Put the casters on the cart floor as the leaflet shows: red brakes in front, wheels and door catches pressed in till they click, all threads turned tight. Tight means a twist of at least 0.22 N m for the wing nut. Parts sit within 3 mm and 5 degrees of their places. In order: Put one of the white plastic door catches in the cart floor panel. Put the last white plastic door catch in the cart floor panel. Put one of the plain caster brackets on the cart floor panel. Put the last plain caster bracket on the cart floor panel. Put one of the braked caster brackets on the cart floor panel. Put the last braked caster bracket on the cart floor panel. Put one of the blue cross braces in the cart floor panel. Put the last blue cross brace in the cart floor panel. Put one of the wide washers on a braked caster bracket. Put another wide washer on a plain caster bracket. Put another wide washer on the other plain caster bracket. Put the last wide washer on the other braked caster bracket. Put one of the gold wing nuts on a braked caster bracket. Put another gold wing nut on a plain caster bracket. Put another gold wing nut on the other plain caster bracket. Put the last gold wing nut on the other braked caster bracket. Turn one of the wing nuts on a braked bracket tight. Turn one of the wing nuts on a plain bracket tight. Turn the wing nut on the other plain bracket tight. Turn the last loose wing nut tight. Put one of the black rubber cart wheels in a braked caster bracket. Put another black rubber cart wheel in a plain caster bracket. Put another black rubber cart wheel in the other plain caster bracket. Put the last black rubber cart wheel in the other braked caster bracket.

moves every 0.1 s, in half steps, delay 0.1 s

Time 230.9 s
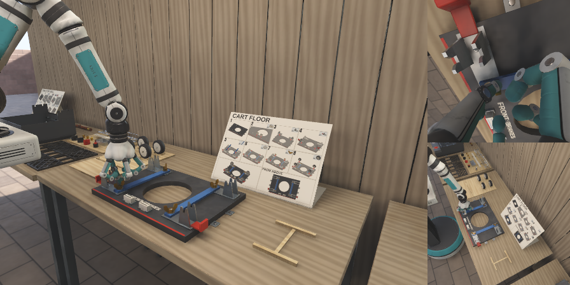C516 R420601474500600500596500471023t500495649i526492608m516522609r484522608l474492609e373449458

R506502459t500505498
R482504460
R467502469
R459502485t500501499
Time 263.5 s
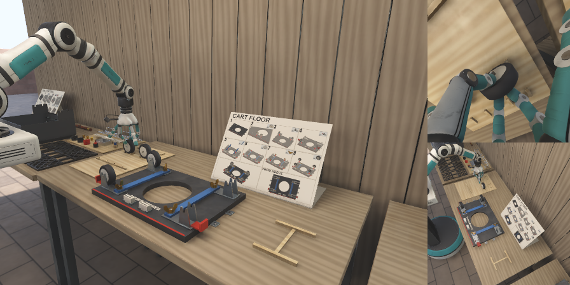C516 R389596589500600500560500580023t500481646i612464630m511516646r489516646l392465633e358476511

Rt500532477i494502505m485477481r516476481l504501504
Ri494502505l504501503
Ri494502505m486476482
Ri494502504r514475481l503501502
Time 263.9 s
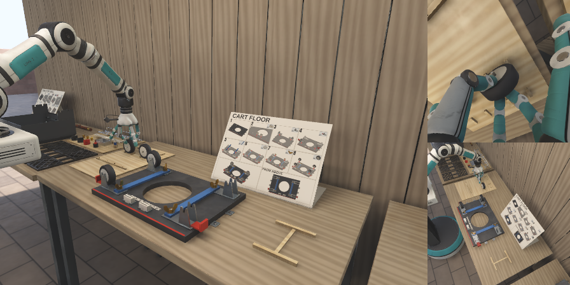C516 R389596589500600500560500580021t500482646i605466636m510516645r490516646l398467638e358476511

Ri494502504m487476482l504501502
Ri494502504l504501502
R501490498i493502504l504502502
R501474498i493502504l505502503
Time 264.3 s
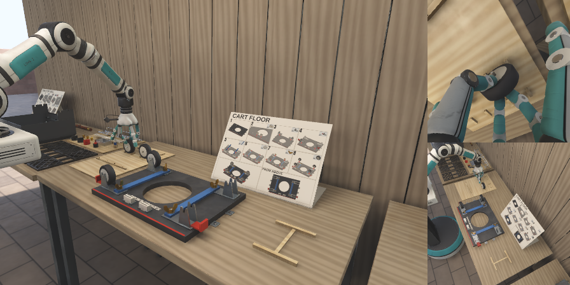C516 R389596589500600500560500580021t500482646i598468641m510516645r490516646l402468641e358476511

R505446493i494502503r513475481l506502503
R515418489i495502503l506502503
R538406477
R568418461
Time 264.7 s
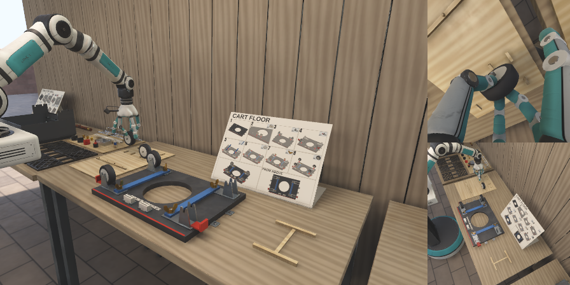C516 R392582588500600500559500580021t500482646i591471644m510516645r490516646l409470644e358471507

R593444447m488475482l502501501
R605472439m490475483r511474482
R608492432t500531477m494475485r507475484
R608498427
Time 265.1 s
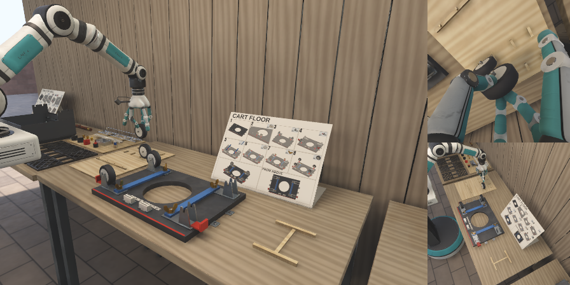C516 R412572576500600500559500580018t500482646i589471645m506515644r494515644l411471645e364465498

R603500421m495475485r506474484
R598500415
R593500410m496475485r505474485
R588500406
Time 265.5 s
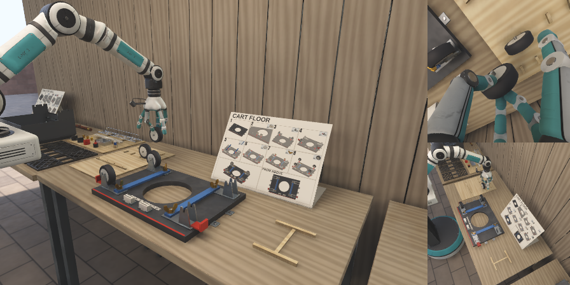C516 R435572559500600500559500580018t500482646i589471645m506515644r494515644l411471645e373464491

R582504406m497475485r503474485
R572510413
R555516434t500532476m498474486r502474485
R532518459
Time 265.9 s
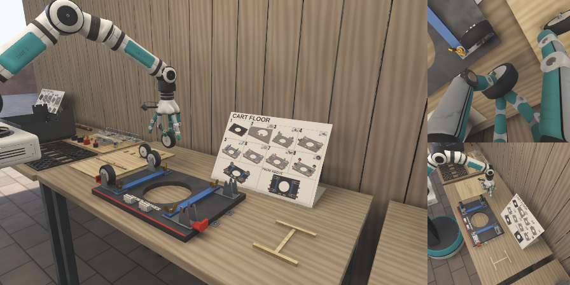C516 R452573540500600500559500580018t500482646i589471645m506515644r494515644l411471645e381464483

R515514480m500474486r501474485
hold
hold
Rm501474486r500473486
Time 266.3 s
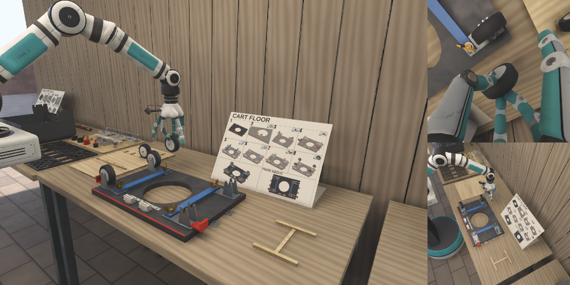C516 R455576536500600500559500580018t500482646i589471645m507515644r494515644l411471645e383465482

hold
Rm502474486r498473486
hold
R498500499t500532475m503474487r497473486
hold
R498500499m504474487
Rt500533475m505474488r496473487
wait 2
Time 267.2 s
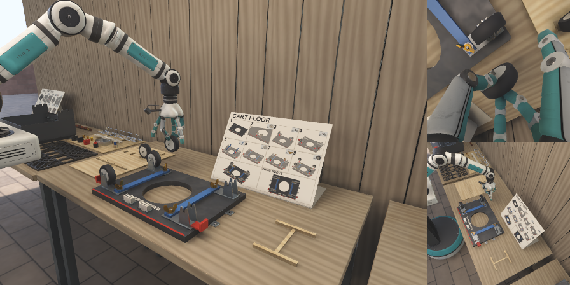C516 R455575536500600500559500580018t500481646i589471645m507515644r493514645l411471645e383465482

Rm506474488r494473487 B499494500
B498483500
Rm507474488r493473487 B496471500
B495461500
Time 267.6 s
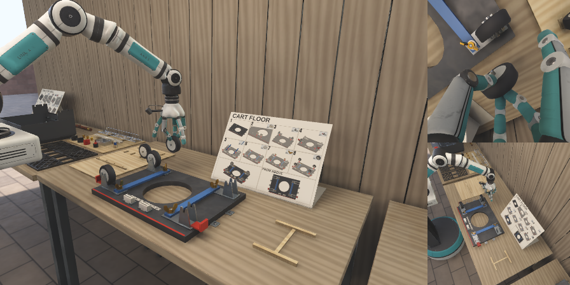C516 R458575533500600500559500580018t500481646i589471645m507514644r493514645l411471645e385465480

Rt500533474m508474488 B493452500
Rm509474488r492473487 B492445500
B492441500
B492440500
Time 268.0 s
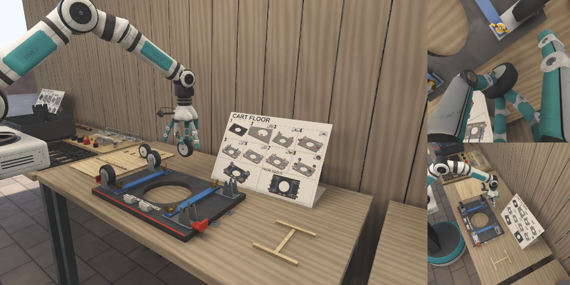C516 R474575517500600500560500580018t500481646i589471645m507514644r493514645l411471645e400465465

B492440500
B492443500
B493448500
B494455500
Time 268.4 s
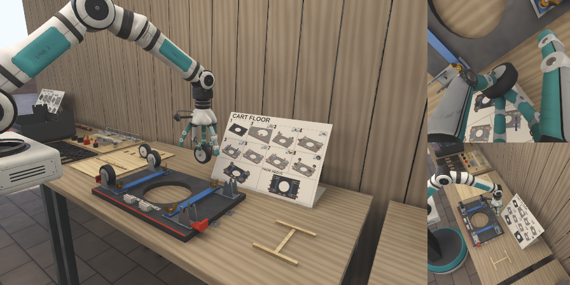C516 R493575499500600500559500580018t500481646i589471645m507514644r493514644l411471645e419465447

B496465500
B497476500
B498488500
R496500500
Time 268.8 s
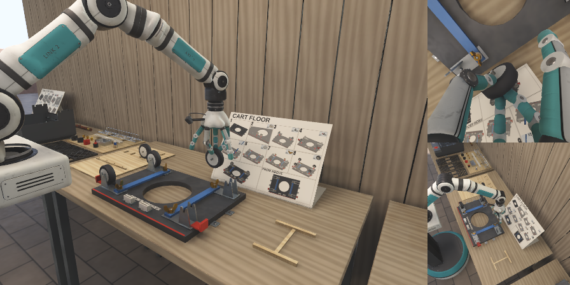C516 R503575490500600500559500580018t500481646i589471645m507514644r493514644l411471645e430465436

hold
hold
Rt500534473r491473488
hold
hold
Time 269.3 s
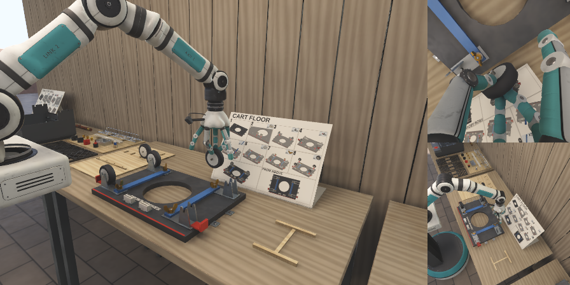C516 R502575490500600500559500580018t500481646i589471645m507514644r493514645l411471645e431465435

R505486487
R514474471
R532474444
R547486418
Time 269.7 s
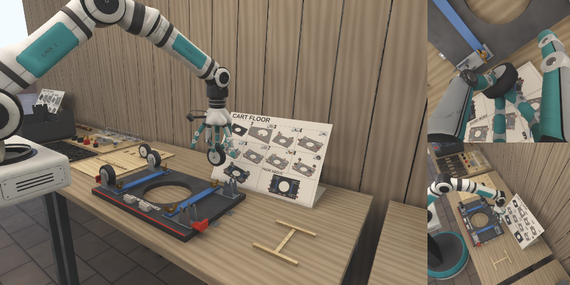C516 R505572486500600500559500580018t500481646i589471645m507514644r493514645l411471645e430464433

R553498407
R549508412
R533520440
R517526470
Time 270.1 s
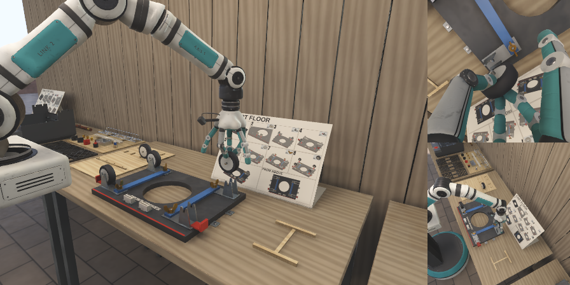C516 R516572467500600500560500580018t500481646i589471645m507514644r493514645l411471645e435463425

R505520489m510474489
hold
hold
hold
R497514501497500501500
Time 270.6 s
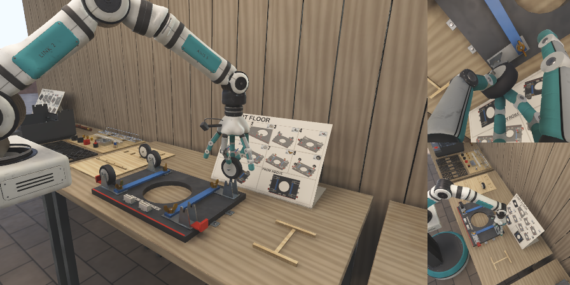C516 R517575465500600500559500580018t500481646i589471645m508514644r493514645l411471645e437465424

R497532501
R497544501
R498546499
R498544499
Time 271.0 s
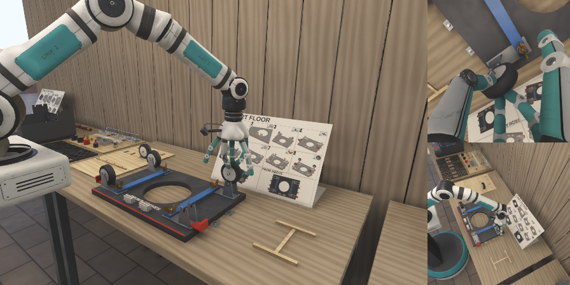C516 R517581465499600499559501580018t500481646i589471645m508514644r493514645l411471645e439467426

R498540499
R499532497
R499524497t500535472r491474489
R499518497
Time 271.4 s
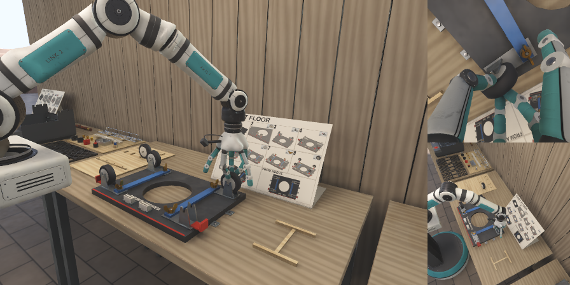C516 R517590465499600499559501580018t500481646i589471645m508514644r493514645l411471645e441471427

R498524499
R498526499
R496528498t500532477m488479484r513478483
R496530498
